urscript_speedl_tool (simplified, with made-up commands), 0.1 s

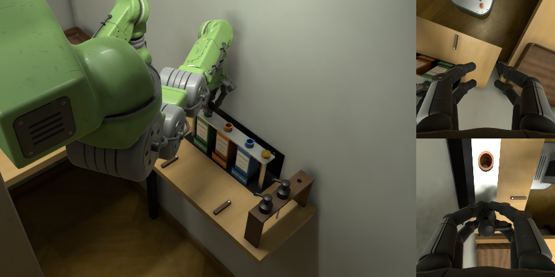R 46 912 1055, -2 100 0, -71 -1 -71, 4, tips 20 -7 144, 18 13 145, -18 15 145, -18 -13 146. L -171 861 1075, 0 100 0, -88 0 48, 36, tips 19 26 146, 18 -25 147, -18 -25 147, -18 25 146. Base. Camera 1089, 3 71 71, 100 -5 0

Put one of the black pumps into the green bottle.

right: speedl(in_tool([-0.002, 0.000, 0.016, 0.03, -0.04, -0.05]), a=5)
right: rq_move(255)
right: set_thumb([0.000, 0.000, 0.000])
right: set_index([0.000, 0.000, 0.000])
right: set_middle([0.000, 0.000, 0.000])
right: set_ring([0.000, 0.000, 0.000])
left: speedl(in_tool([0.000, 0.000, 0.000, 0.00, 0.00, 0.00]), a=5)
left: rq_move(183)
left: set_thumb([0.000, 0.000, 0.000])
left: set_index([0.000, 0.000, 0.000])
left: set_middle([0.000, 0.000, 0.000])
left: set_ring([0.000, 0.000, 0.000])
set_base([0.000, 0.000, 0.00])
